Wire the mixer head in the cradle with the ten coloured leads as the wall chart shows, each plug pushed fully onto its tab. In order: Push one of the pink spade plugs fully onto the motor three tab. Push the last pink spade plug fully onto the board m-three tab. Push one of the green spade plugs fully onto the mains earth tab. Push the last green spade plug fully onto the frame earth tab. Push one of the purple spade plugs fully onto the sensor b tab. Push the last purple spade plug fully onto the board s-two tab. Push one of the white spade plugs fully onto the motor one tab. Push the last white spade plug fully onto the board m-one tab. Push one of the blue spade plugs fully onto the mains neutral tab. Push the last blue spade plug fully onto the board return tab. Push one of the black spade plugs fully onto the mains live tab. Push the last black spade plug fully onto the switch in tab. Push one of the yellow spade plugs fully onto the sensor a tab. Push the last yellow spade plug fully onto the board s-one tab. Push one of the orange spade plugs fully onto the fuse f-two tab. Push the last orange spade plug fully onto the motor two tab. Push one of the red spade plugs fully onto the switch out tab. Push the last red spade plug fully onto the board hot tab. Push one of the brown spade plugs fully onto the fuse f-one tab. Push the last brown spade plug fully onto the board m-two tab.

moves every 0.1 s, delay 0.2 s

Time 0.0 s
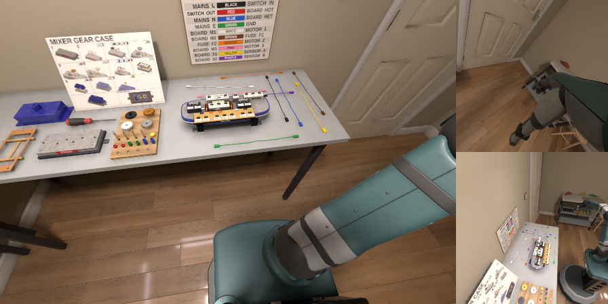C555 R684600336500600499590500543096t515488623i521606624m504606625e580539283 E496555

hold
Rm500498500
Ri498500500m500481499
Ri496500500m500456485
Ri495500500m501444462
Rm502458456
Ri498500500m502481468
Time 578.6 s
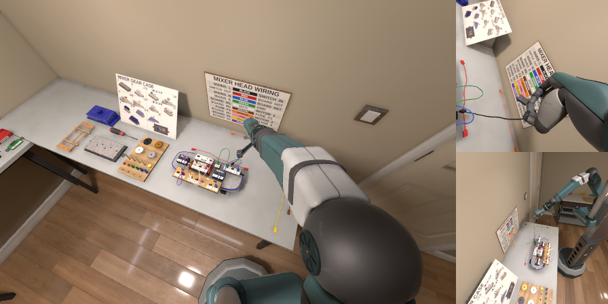C558 R527651365514596525474479594000t518538607i519550608m506545562e535553255 E582558

hold
B500500500
hold
hold
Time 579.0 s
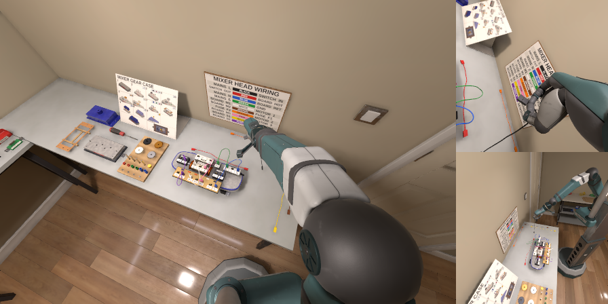C558 R527651365514596525474479594000t518538607i519550608m506545562e535553255 E582558

hold
hold
hold
hold
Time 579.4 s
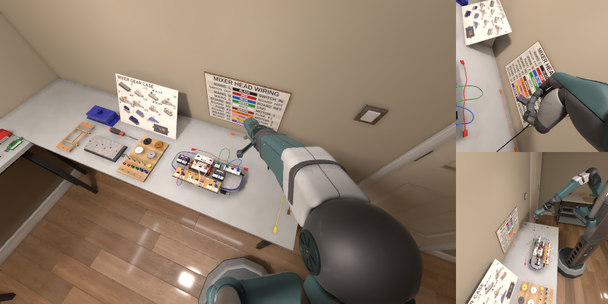C558 R527651365514596525474479594000t518538607i519550608m506545562e536553255 E582558

hold
hold
hold
hold
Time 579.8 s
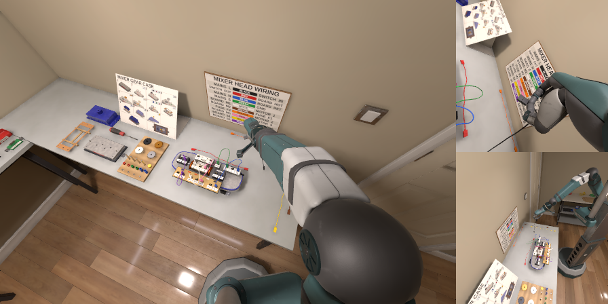C558 R527651365514596525474479594000t518538607i519550608m506545562e536553255 E582558

hold
hold
hold
R496500508
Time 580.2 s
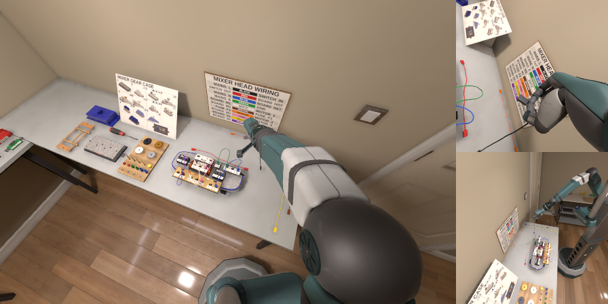C558 R527651365514596525474479594000t518538607i519550608m506545562e536553255 E582558

R492501517500499500500
R486504528500498500500
R482504536500497500500
R479504542500497500500t502516490i504486489
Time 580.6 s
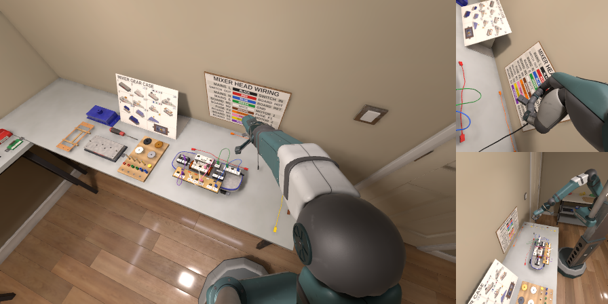C558 R525651370514596525473480594000t518538607i519550608m506545562e535555258 E582558

R478504544501497500500t502519488i504483487
R477505545501497500500t503521485i505481484
R477505545t503524483i505479482
R480510540501498500500t504526480i506478479
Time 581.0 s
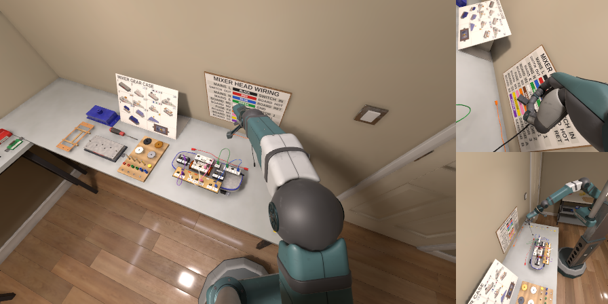C558 R516653388513596525469480593000t518538607i519550608m506545562e532569268 E582558

R486517533t504528478i506476477
R504526520501501500500
R524533509501503500500
R536534504502504500500t504526479i506477478
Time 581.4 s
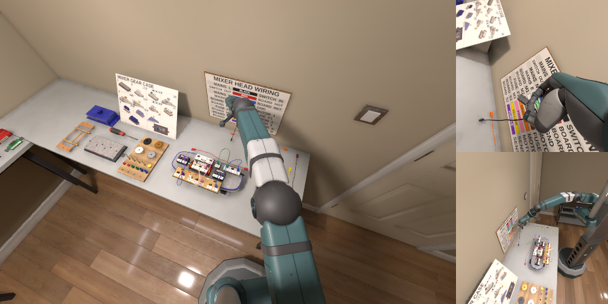C558 R509659404512596525466480592000t518539607i519550608m506545562e528595278 E582558

R537534500502503498500t503523483i505479482m500500499
R532531491504499494500t502520486i504482485m500501498
R526527479506495490500t502516490i504485489
R517520463508491486500t501515491i503486490
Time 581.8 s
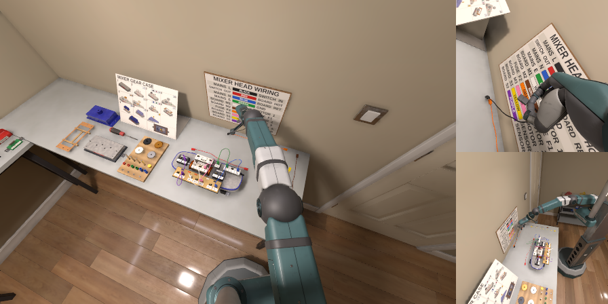C558 R523673405516595526470479593000t518539607i519550608m506546562e533605280 E582558

R509515452509488483500t502516489i504485488m500499501
R501512448510486480500t502519487i504483486
R495512448511484478500t503522484i505481483m500499502
R487510454511483477500t503524482i505479481
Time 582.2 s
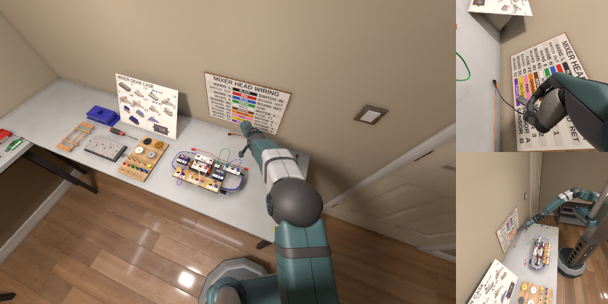C558 R530681390530586542452476584000t518538607i519550609m506546561e535588277 E582558

R481508461512483476500t504526479i506477478
R475507468513483476500t504528477i506476476
R473506473513483476500
R474505477513485477500
